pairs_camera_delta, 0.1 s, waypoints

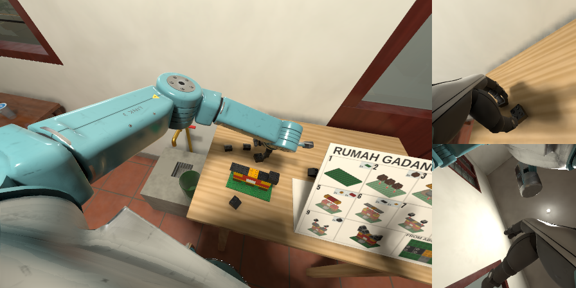R 356 43 167, 24 -94 26, -68 -35 -64, 96, tips 15 -12 123, 21 106 124, 4 106 125. L 174 21 652, 0 62 78, 18 77 -61, 46, tips 15 -17 124, 21 -78 126, 4 -78 125. Base. Head 29 52. Camera 588, 0 -62 -78

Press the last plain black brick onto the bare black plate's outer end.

R: position x=+0 y=+0 z=+0 rotation rx=+0.0 ry=-0.6 rz=+0.0 thumb thumb_x=+0 thumb_y=+0 thumb_z=+0 index index_x=+0 index_y=+0 index_z=+0 middle middle_x=+0 middle_y=+0 middle_z=+0 | L: position x=+0 y=+25 z=+29 rotation rx=+0.4 ry=+0.1 rz=+0.3 grip=-5 thumb thumb_x=+1 thumb_y=-3 thumb_z=+0 index index_x=+0 index_y=+2 index_z=+0 middle middle_x=+0 middle_y=+1 middle_z=+0 | base forward=+0 left=+0 turn_left=+0.0 | head pan=-0.5 tilt=+0.0
